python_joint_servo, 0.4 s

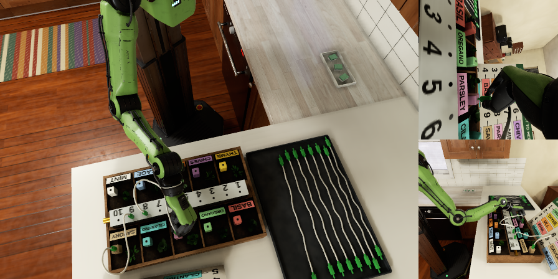R joints 20 30 82 -52 -19, 614 -475 1048, 17 -66 -73, 98 15 9, 2, tips 15 34 124, 16 58 125, 6 45 63, -10 43 55. Torso joints 876. Base. Camera 774 -460 1934, -33 28 -90, 68 73 -2
arm.servo_j([0.353, 0.524, 1.429, -0.910, -0.334])
arm.gripper.move(0.002)
arm.move_thumb(0.015, 0.034, 0.124)
arm.move_index(0.016, 0.058, 0.125)
arm.move_middle(0.006, 0.045, 0.063)
arm.move_ring(-0.010, 0.043, 0.055)
torso.move(0.876)
base.move(0.000, 0.000, 0.000)

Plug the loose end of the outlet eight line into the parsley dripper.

arm.servo_j([0.352, 0.523, 1.409, -0.891, -0.335])
arm.gripper.move(0.000)
arm.move_thumb(0.018, 0.064, 0.111)
arm.move_index(0.021, 0.030, 0.111)
arm.move_middle(0.006, 0.044, 0.063)
arm.move_ring(-0.010, 0.043, 0.057)
